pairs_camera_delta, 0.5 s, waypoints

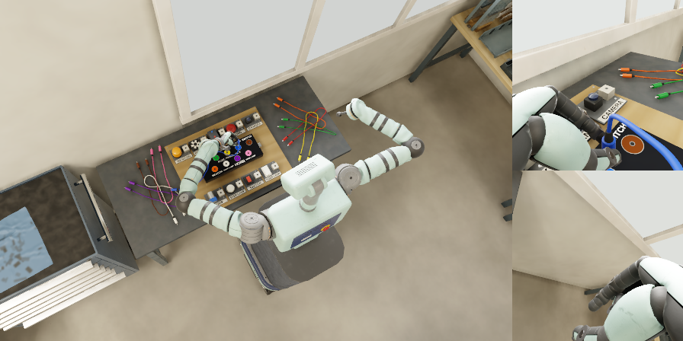R 480 -290 1878, 18 38 91, 20 -92 35, 11, tips 13 23 104, 13 55 105, 5 37 63. L -93 -142 1917, 64 30 71, -6 94 -34, 2, tips 14 -29 105, 13 -49 106, 5 -38 53. Base. Camera 2694, 7 -33 -94

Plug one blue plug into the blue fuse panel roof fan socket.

R: position x=+1 y=+0 z=+0 grip=+1 thumb thumb_x=+0 thumb_y=+0 thumb_z=+0 index index_x=+0 index_y=+0 index_z=+0 middle middle_x=+0 middle_y=+1 middle_z=-1 | L: position x=-2 y=+11 z=+30 rotation rx=+1.3 ry=-0.2 rz=+0.2 grip=-2 thumb thumb_x=+2 thumb_y=-11 thumb_z=-3 index index_x=+2 index_y=+12 index_z=-4 | base forward=+0 left=+0 turn_left=+0.0
